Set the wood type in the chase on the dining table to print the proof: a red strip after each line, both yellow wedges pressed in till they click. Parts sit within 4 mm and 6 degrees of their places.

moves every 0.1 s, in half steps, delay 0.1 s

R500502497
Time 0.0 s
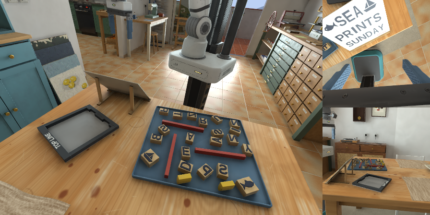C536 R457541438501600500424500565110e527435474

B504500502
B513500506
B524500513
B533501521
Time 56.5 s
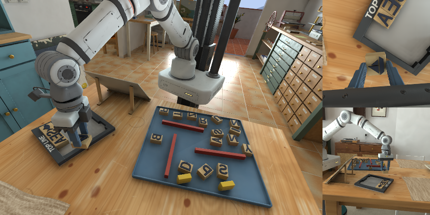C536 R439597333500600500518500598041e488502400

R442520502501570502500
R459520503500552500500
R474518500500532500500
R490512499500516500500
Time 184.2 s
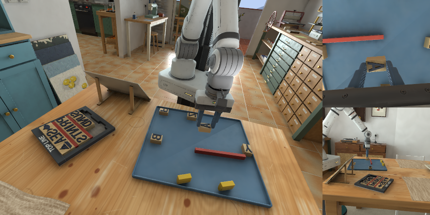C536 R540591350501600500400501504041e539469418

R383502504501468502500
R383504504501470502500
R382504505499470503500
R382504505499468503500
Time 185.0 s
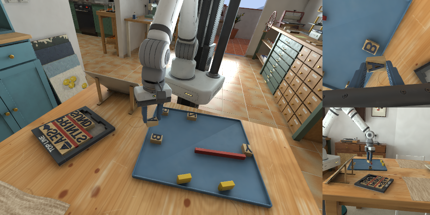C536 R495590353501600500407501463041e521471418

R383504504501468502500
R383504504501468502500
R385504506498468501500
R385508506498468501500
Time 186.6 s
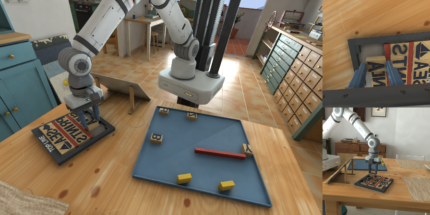C536 R441603357501600500438501422041e490489412

R499532498
R494522499
R492514498
hold
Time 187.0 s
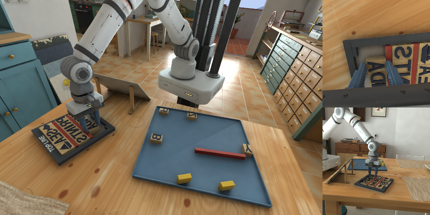C536 R440608357501600500438501422041e488492410

R496504498
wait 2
R499502498
R502502499501500502510
R502502499501500502503
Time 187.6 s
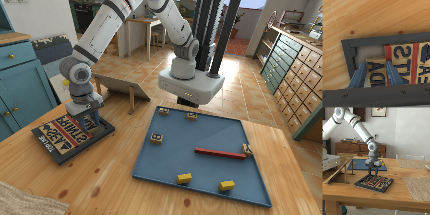C536 R440608357501600500438501422041e488492410

hold
R499492498
R501484497
R501482497
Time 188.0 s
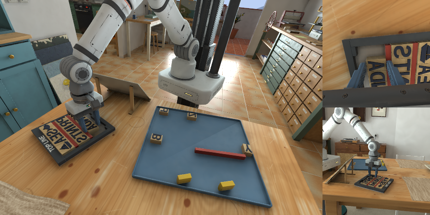C536 R440606357500600501438501422044e489491411

R503490498502500499506
R512488497502498499500
R528484496
R557484492500496500500
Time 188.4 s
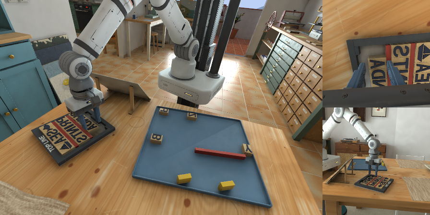C536 R442603357501600501438501421049e490490411

R586490489500492500500
R612494485500490500500
R623498484500490500500
R629502485499490498500
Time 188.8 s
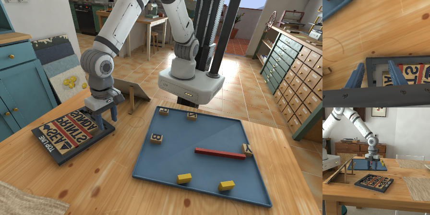C536 R460601355500600501443501418050e499483412

R631504484499490498500
R631502484502490499500
R631502484502488499500
R629504483499488498500
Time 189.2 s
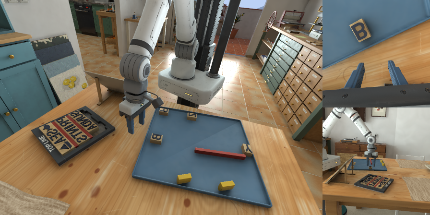C536 R491600351500600501450501413050e516477411

R631504484499490498500
R631504484501490497500
R631504484502488499500
R629502483500488500500
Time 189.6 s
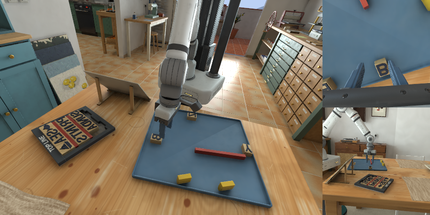C536 R514600349500600501456501410050e526475410

R631502484499490498500
R631502484501490497500
R629504483501490497500
R629504483500490500500
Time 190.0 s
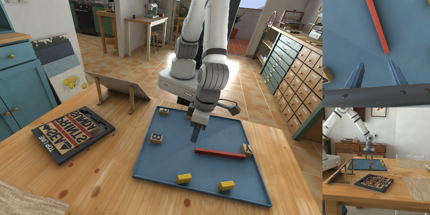C536 R541600346500600501463501407050e539475409

R631504484499490498500
R631504484501488497500
R628508484501488497500
R617512486500490500500
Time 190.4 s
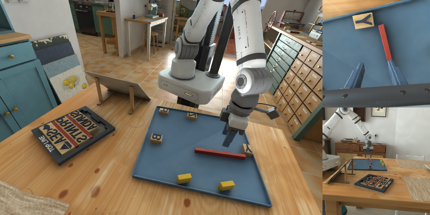C536 R571601342500600501471501404050e555478406

R601514487500492500500
R572514489
R543514493501496497500
R519510497
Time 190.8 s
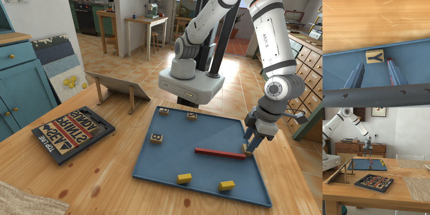C536 R587603341500600501475501403050e563482405

hold
hold
hold
hold
R499516498
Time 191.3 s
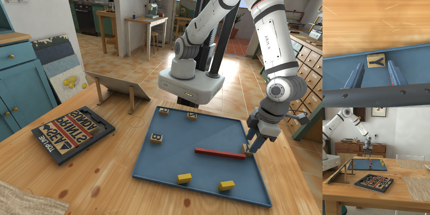C536 R588603341501600501476501403050e564483404

R499526498
R499530498
R499524498
R499516498
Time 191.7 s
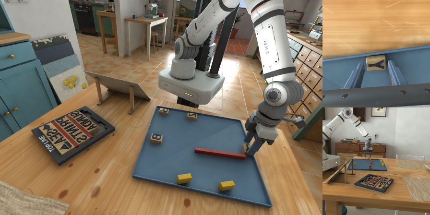C536 R588607341501600501476501403050e564484402

R499510498
hold
hold
R502502499500500500483
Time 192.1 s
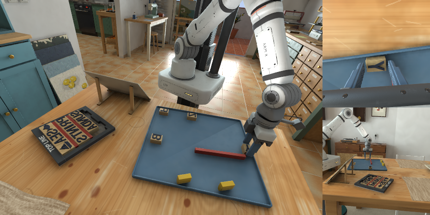C536 R588609341501600501476501403050e565485402

hold
hold
R499504498
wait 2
R499484498
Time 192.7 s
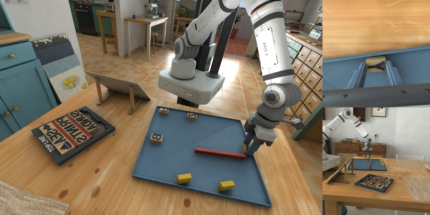C536 R588608341501600501476501403041e565485402

R499466498
R489456498
R474462500500502500500
R448472500500504500500
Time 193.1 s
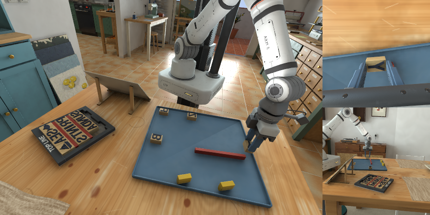C536 R587602341501600500476501403041e563482405

R424480504501506502500
R403488505501508502500
R392496506500510500500
R386502508500510500500
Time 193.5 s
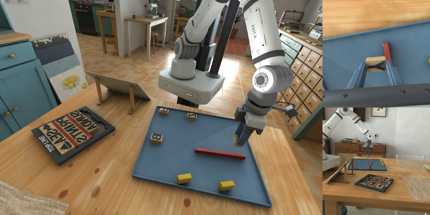C536 R573597342500600501472501404041e555477408

R386502507501510502500
R386502508501510502500
R386502508501510502500
R385504506500510500500
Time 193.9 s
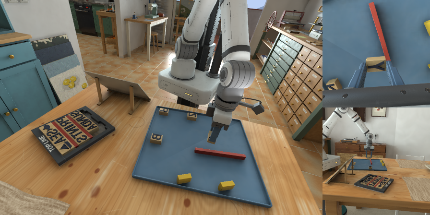C536 R549597344501600501465501406041e544475410

R386504507500510500500
R386504508501510502500
R386502508501510502500
R386504508501510502500
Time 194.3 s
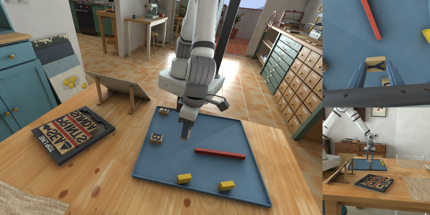C536 R526597346501600501459501409041e533474411

R385504506499510503500
R386504507499510503500
R386502508500510500500
R386502508500510500500
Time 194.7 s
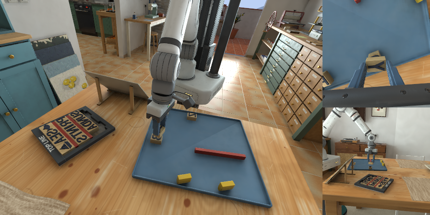C536 R499597348501600500451501413041e519476412

R386504508501510502500
R387504506501510502500
R386504508501510502500
R386506508500510500500
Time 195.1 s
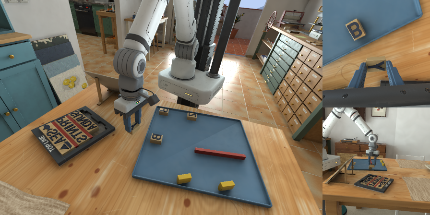C536 R478597350501600501446501416041e510478412

R387508506500510500500
R396514505501508502500
R411520506501508502500
R437520503
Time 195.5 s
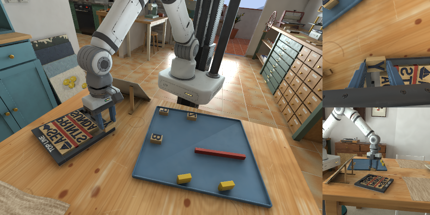C536 R455598352501600501440502420041e498484411

R462518501498504501500
R483512499
hold
hold
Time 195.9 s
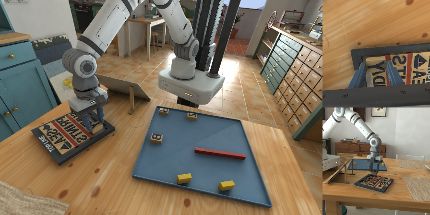C536 R446601353501600500438501422041e493488410

hold
R502514499
R502524499
R497524499
R496514501
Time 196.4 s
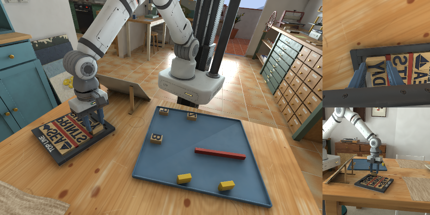C536 R446603353501600500438501422041e492489410

R497514502
R498522501
R496526498
R495520496
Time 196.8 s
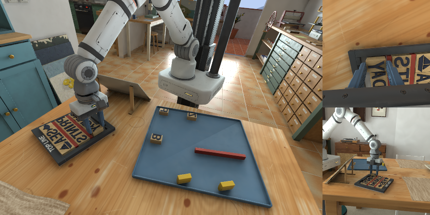C536 R446606353501600500438500422041e491490409

R495514496
R495508496
hold
hold
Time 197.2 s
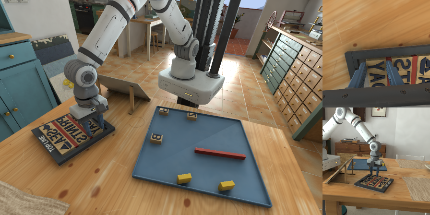C536 R445608353501600500438501422041e490492408

hold
R499502498
R502502499501500502510
R502502499501500502503
R500500500
R499492498
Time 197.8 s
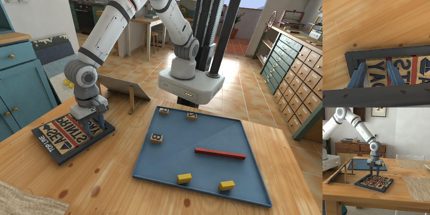C536 R445608353501600501438501422050e491492408

R498486497
R501484497
R503486498500500500477
R511486495502506499500
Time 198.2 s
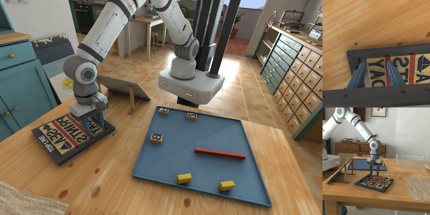C536 R445605353500600500438501422044e491490409

R527484490502516499500
R552484481500532500500
R578490473500546500500
R602494470500560500500
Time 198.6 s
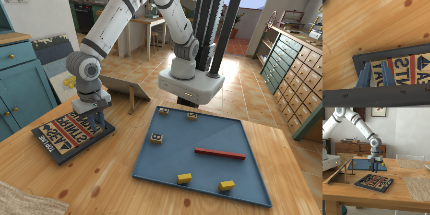C536 R451602351501600501429501430021e495488409

R615500468500568500500
R620502468500572500500
R619504470500572500500
R620504472501572497500
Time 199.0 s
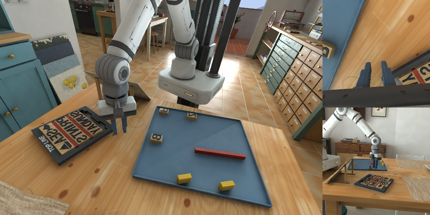C536 R476600344500600501403500475021e510482406

R620502475499572498500
R621502476500574500500
R622504478502574499500
R622504478501572497500
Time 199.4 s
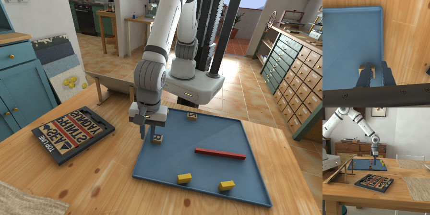C536 R501600339500600501403499526021e523480404

R619504482499572498500
R622502485500572500500
R623504487502572499500
R623504487501574497500
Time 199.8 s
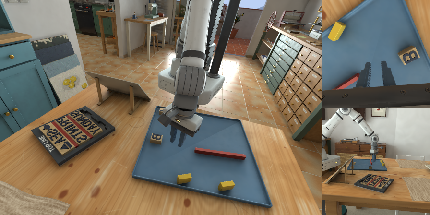C536 R523600336500600501424499565021e532480403

R622504490499574498500
R622504493499572498500
R621508495502570499500
R611512495502566499500
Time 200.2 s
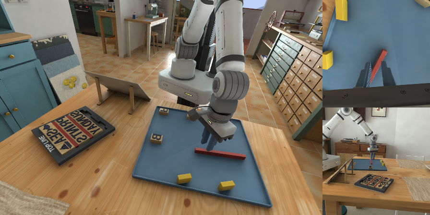C536 R549600335500600500467500594021e544480402

R596514497500558500500
R568514499499542498500
R542512499499526498500
R518508498
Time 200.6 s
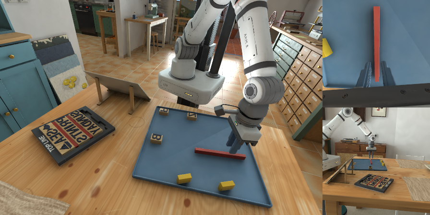C536 R569603334500600501509499600021e555483401

R506506498
hold
hold
R499516498
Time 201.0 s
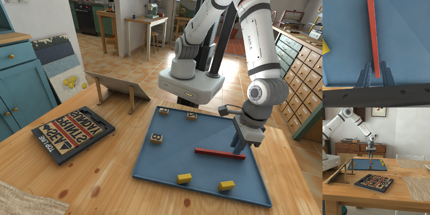C536 R571603334500600500512500599021e555483401

R501530497
R501534497
R501526497
R500516500
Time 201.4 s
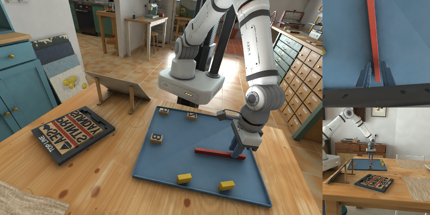C536 R571608334500600501511499599021e556485399

R500510500
hold
hold
R499504498502502499486
hold
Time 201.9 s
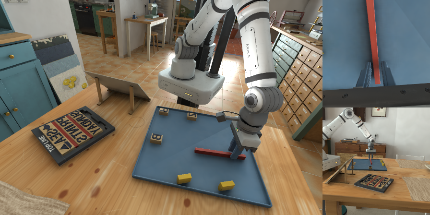C536 R571609334500600500511500599021e556486398

R499504498500500500500
hold
hold
hold
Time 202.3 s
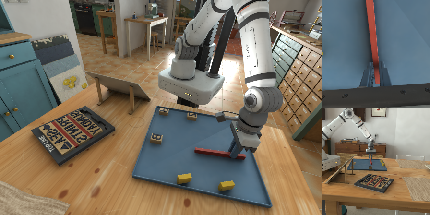C536 R571609334501600501512499599011e556486398

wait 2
R501484497
R498466497
R488456500500502500500
R474462505
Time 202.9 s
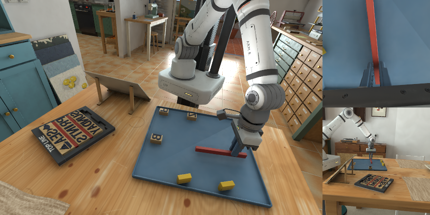C536 R571606334501600500512499599011e555484400

R450470511500506500500
R427480516501510502500
R406488521501512502500
R395496523501512502500
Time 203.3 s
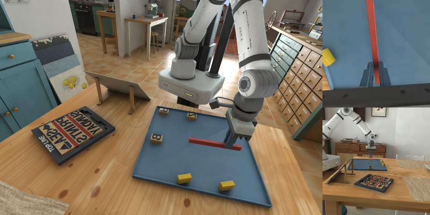C536 R561598337501600500516500599011e550479405

R390500526500514500500
R389502527500514500500
R389504527501514502500
R388504525501514502500
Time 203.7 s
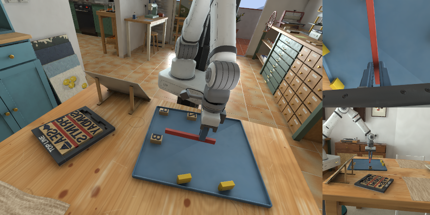C536 R539597342501600500526500597011e539475409

R389502524501514502500
R389502527501514502500
R389504527501514502500
R389504527500514500500
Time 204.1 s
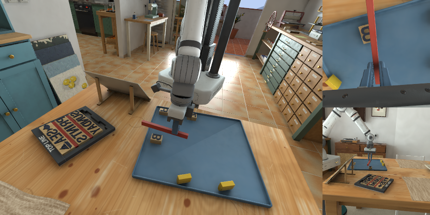C536 R516597348501600501535499594011e529474412

R389504524498514501500
R389504524496514505500
R388502523493514507500
R387502524489514509500
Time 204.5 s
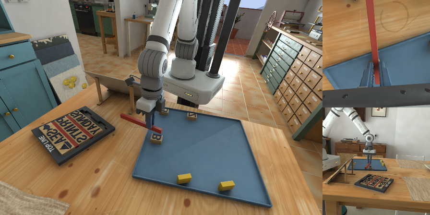C536 R493597354500600499544501590011e518474415

R385502522489514512500
R387504524487514513500
R387506521487514513500
R388508523489514512500
